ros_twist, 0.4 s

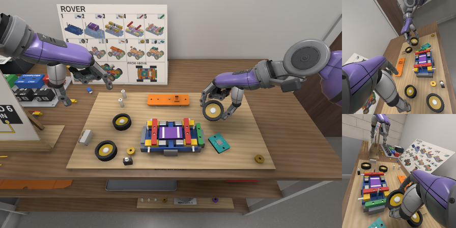R 481 -123 918, -17 27 -95, 59 80 12, 35, tips 17 13 124, 17 80 125, 6 45 63, -10 43 56. L 454 192 1005, 0 0 -100, -57 82 0, 56, tips 15 2 124, 15 -94 125, 6 -44 74, -10 -40 66. Base. Head 0 50. Camera 178 0 1256, 64 0 -77, 0 -100 0

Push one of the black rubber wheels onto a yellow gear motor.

right_twist: {linear: {x: -0.080, y: 0.123, z: 0.068}, angular: {x: -0.35, y: -0.47, z: 0.37}}
right_gripper: {position: 0.019}
right_thumb: {thumb_x: 0.000, thumb_y: 0.000, thumb_z: 0.000}
right_index: {index_x: 0.000, index_y: 0.000, index_z: 0.000}
right_middle: {middle_x: 0.000, middle_y: 0.000, middle_z: 0.000}
right_ring: {ring_x: 0.000, ring_y: 0.000, ring_z: 0.000}
left_twist: {linear: {x: 0.000, y: 0.000, z: 0.000}, angular: {x: 0.00, y: 0.00, z: 0.00}}
left_gripper: {position: 0.056}
left_thumb: {thumb_x: 0.000, thumb_y: 0.000, thumb_z: 0.000}
left_index: {index_x: 0.000, index_y: 0.000, index_z: 0.000}
left_middle: {middle_x: 0.000, middle_y: 0.000, middle_z: 0.000}
left_ring: {ring_x: 0.000, ring_y: 0.000, ring_z: 0.000}
cmd_vel: {linear: {x: 0.000, y: 0.000}, angular: {z: 0.000}}
head: {pan: 0.00, tilt: 0.00}
